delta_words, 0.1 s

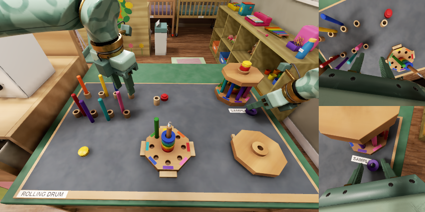R 372 384 372, -20 87 45, 92 0 40, 51. L -107 269 334, 7 99 9, 83 -1 -55, 44. Base. Head 0 46. Camera 439, 0 73 69, 100 0 0

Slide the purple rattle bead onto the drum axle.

R right 0 tipaway 0 L left 31 down 13 away 29 tipnear 4 cw 2 tipleft 4 B500500500
